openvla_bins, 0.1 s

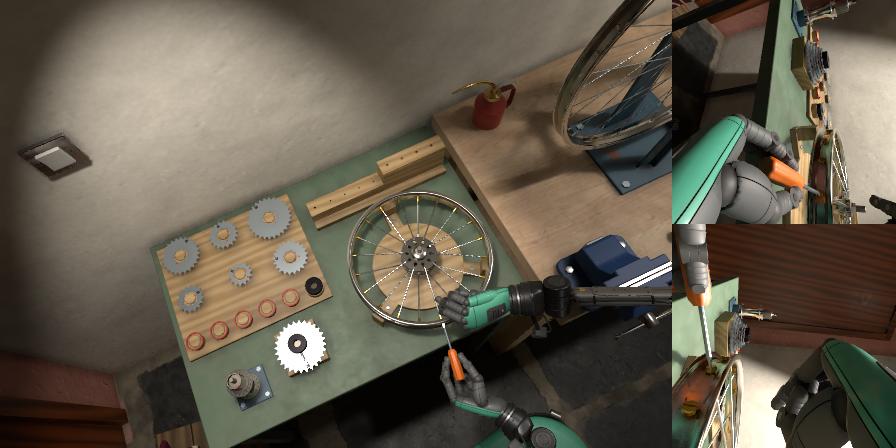R 219 157 1038, -70 -26 66, -67 55 -49, 0, tips 21 44 80, 17 48 124, 6 44 75, -10 40 66, -23 39 60. L 256 294 1073, -30 -93 21, 81 -37 -46, 11, tips 16 -33 124, 24 -60 126, 7 -57 125, -10 -43 56, -22 -42 50. Base. Camera 1181, -11 -39 -91

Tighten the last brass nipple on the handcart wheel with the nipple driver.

128 128 128 128 128 128 0 128 128 128 128 128 128 128 128 128 128 128 128 128 128 128 129 130 128 129 132 127 0 128 128 128 128 128 128 128 128 128 128 128 128 128 128 128 128 128 128
